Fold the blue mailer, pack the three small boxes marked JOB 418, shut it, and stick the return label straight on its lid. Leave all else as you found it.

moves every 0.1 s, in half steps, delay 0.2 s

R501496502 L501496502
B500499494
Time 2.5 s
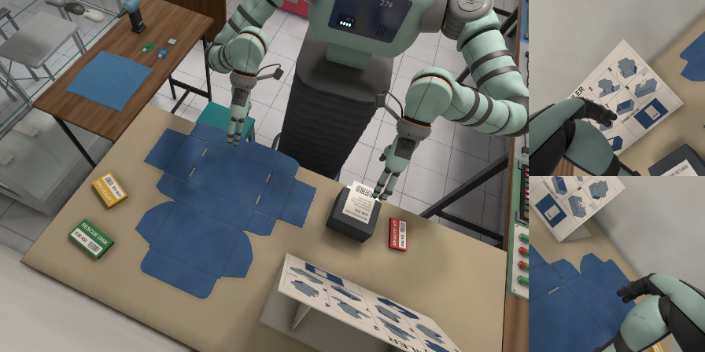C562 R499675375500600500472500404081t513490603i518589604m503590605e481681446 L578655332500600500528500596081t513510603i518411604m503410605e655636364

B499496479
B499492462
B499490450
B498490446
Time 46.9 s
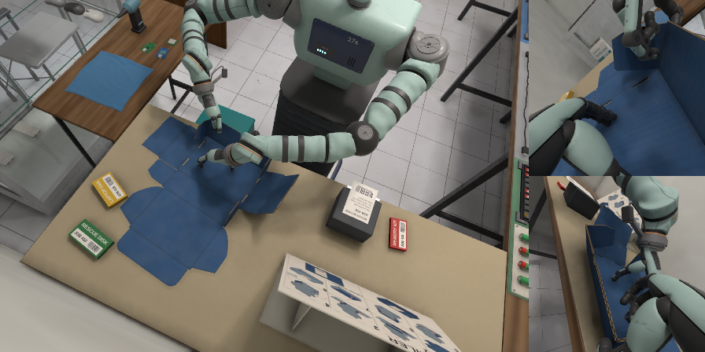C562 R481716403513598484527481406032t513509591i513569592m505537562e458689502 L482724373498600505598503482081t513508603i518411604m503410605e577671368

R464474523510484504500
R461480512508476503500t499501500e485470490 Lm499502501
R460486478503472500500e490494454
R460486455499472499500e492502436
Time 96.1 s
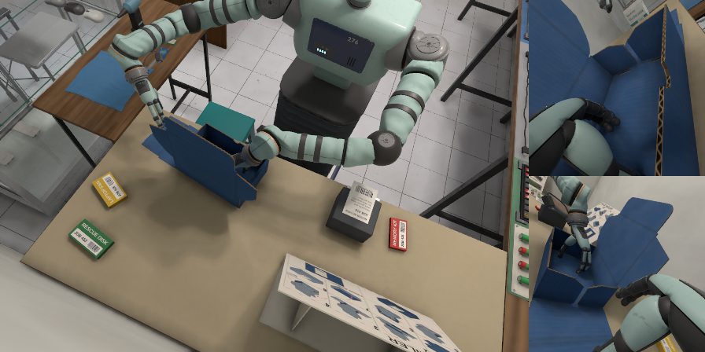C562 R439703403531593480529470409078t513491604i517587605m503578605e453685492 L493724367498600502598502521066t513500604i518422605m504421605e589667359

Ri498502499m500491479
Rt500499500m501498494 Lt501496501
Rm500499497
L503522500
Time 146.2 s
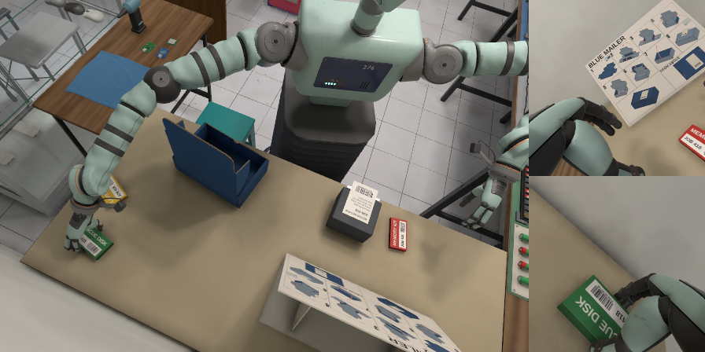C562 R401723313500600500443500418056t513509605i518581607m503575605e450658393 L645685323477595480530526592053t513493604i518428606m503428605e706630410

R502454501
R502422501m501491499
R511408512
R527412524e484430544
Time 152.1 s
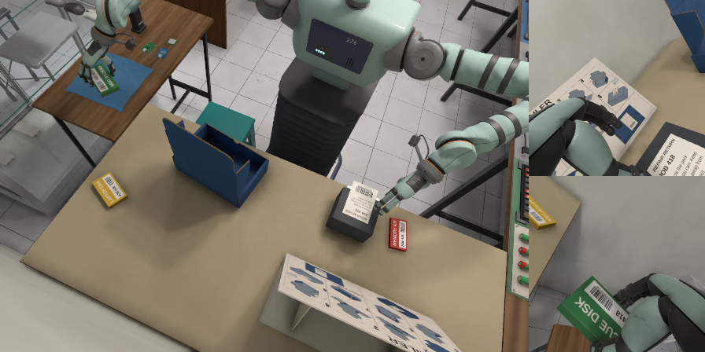C562 R396694429499600500423499436054t512509604i518578607m503575605e452631505 L592685330471595492566526570053t513493604i518428606m503428605e684630382

R607498489500470497500
R604498478500478497500
R594498461
R586498443
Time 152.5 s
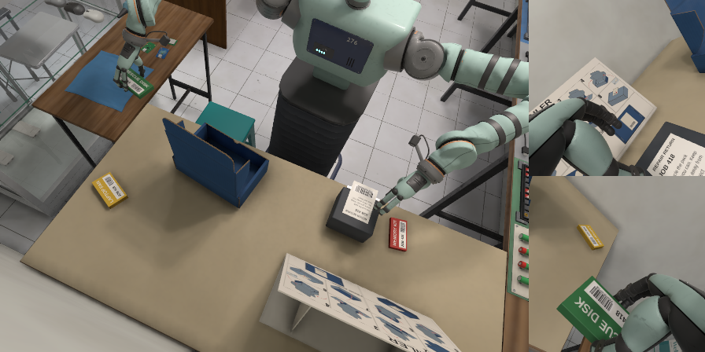C562 R419694428499600500442500419054t513509604i518578607m503575605e457626513 L592685330471595492566526570053t513493604i518428606m503428605e684630382

R577496427499498499500
R568496419
R568496419
R573496428e475522418
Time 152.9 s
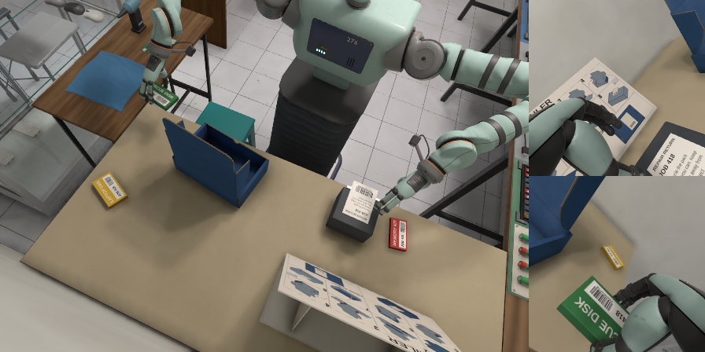C562 R438694416500600500446500416054t513509604i518578607m503575605e453629507 L592685330471595492566526570053t513493604i518428606m503428605e684630382

R587496457
R600496485
R600498488
R594498474
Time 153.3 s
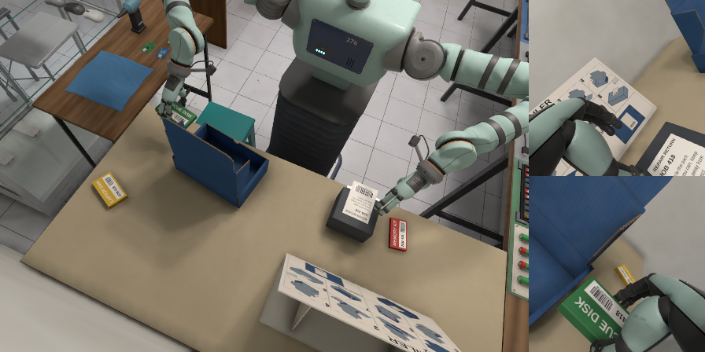C562 R454694400500600500446500416054t513509604i518578607m503575605e448634491 L592685330471595492566526570053t513493604i518428606m503428605e684630382

R581502449
R570506429
R558514418
R543526417
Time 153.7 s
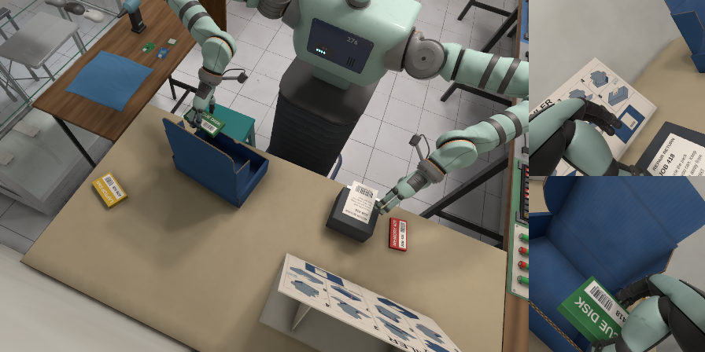C562 R475695394500600500446500416054t513509604i518578607m503575605e446638475 L592685330471595492566526570053t513493604i518428606m503428605e684630382

R528544428
R515562441
R507582463e516552458
R499592483
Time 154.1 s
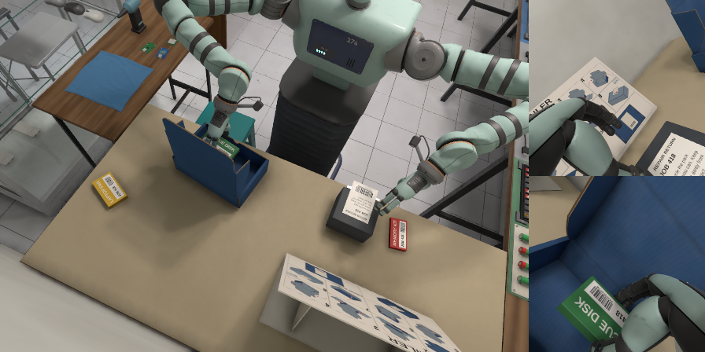C562 R484701375500600501446500416054t513509604i518578607m503575605e450645453 L592685330471595492566526570053t513493604i518428606m503428605e684630382

R496566496
R496534502
R499520504
R499516504
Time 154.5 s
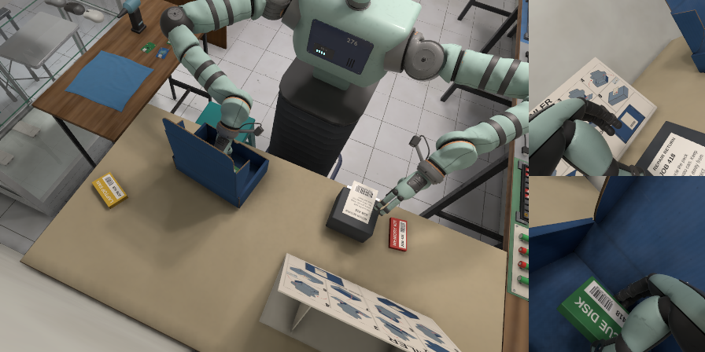C562 R485718369500600500446500416054t513509604i518578607m503575605e452656446 L592685330471595492566526570053t513493604i518428606m503428605e684630382

R497508503
hold
hold
R500498503
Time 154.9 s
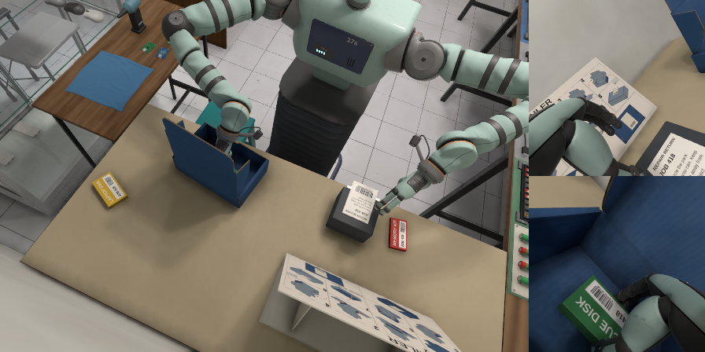C562 R485722369500600500446500416054t513509604i518578607m503575605e453658446 L593685330471595492566526570053t513493604i518428606m503428605e684630382

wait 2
R497498503
hold
R497498503
hold
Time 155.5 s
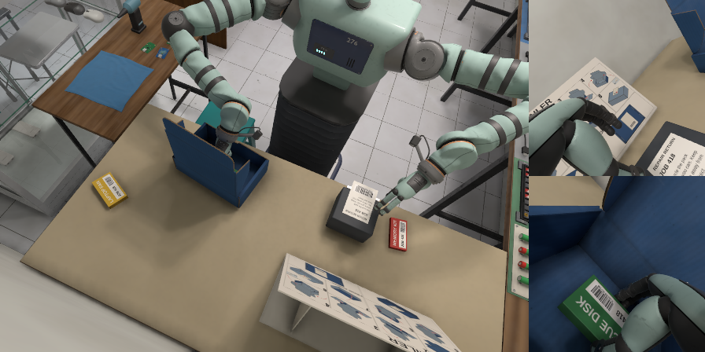C562 R485723370500600500446500416054t513509604i518578607m503575605e453659447 L593685330471595492566526570053t513493604i518428606m503428605e684630382

hold
Rt500507500m500494499 L500482503
Rt500502500m500498500 L500468503
Rt500499500i500501500m500501500 L500462503
Rt500499500i500502500m500501500 L499462504
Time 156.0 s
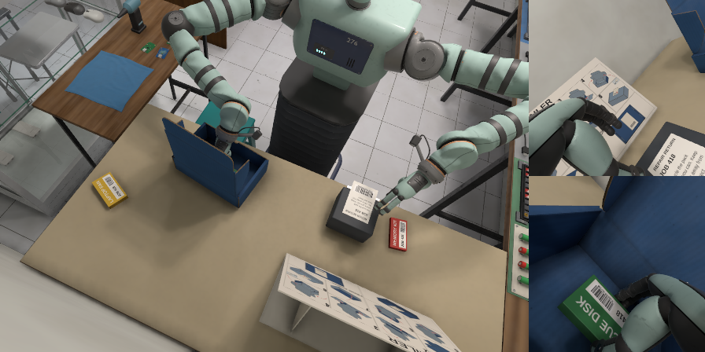C562 R485723370500600500446500416054t513509604i518578607m503575605e452659447 L593684330471595492566526570053t513493604i518428606m503428605e684629383

Rt500498500i500502500m500502500 L499464504
R500492503t500498500i500502500m500502500 L499464501
R500454508t500493500i500503499m500506500 L499462501
R504414517t500487500i500505499m500508500 L500462503
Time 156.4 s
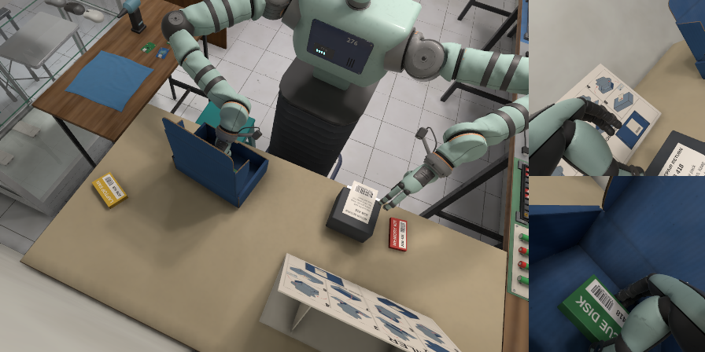C562 R485723370500600500446500416058t513507605i518579607m503577605e452659447 L593676330471595492566526570053t513493604i518428606m503428605e685626385

R504398531i500507498 L502464504
R504402544500496500500i500508498 L502466504
R487430556496484499500i500506498 L500478503
R471458565493472496500
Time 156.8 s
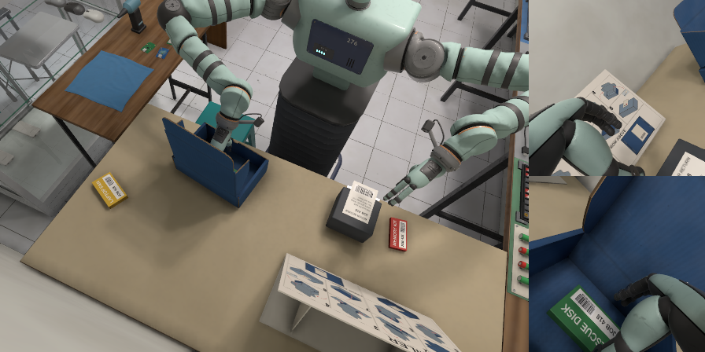C562 R485708373500600499446499416075t513495605i518583606m503584605e450650450 L592669330471595492566526570053t513493604i518428606m503428605e685625386

R464470570491466495500 L497496503
R461472570490466493500i500499500
R453470560491472495500i500497501
R441464547493482496500
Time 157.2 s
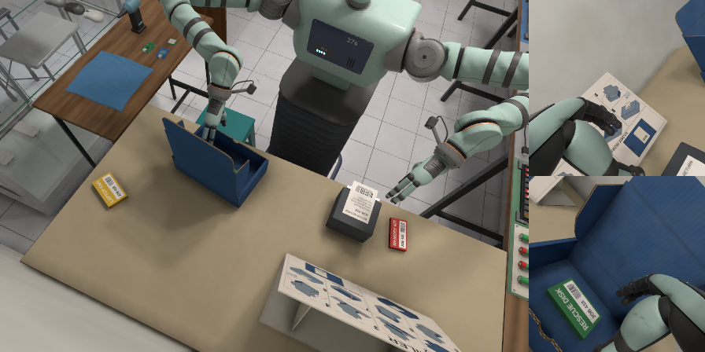C562 R481697386503600494462496408081t513493604i518588604m503585605e446642471 L592666330471595492566526570053t513493604i518428606m503428605e685624386

R423458528496496499500
R411456514500508500500
R419452524500512500500
R434450543500514500500
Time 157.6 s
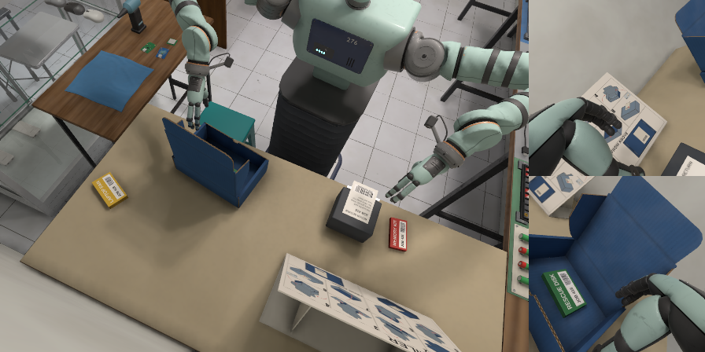C562 R468689396506599489475491404079t513494604i518586605m503585605e448635493 L592666330471595492566526570053t513493604i518428606m503428605e685625386

R449448559500516500500
R453452558500518500500
R439470517500518500500 L503496503
R418490471501520501500
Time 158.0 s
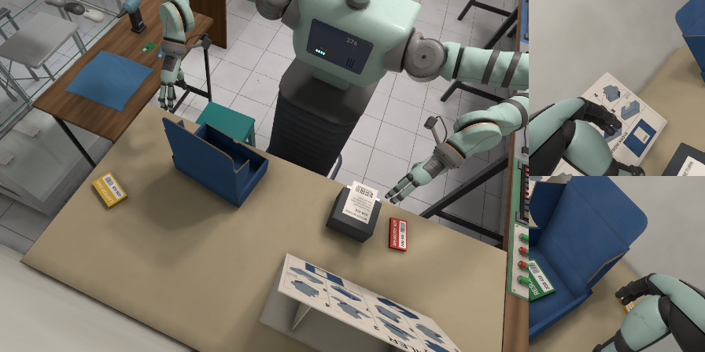C562 R452679404506599489465491407079t513494604i518585605m503585605e453628505 L592666330471595492566526570053t513493604i518428606m503428605e685624386

R407500448501522501500
R412502448500520503500
R446498470499512501500e487508461
hold
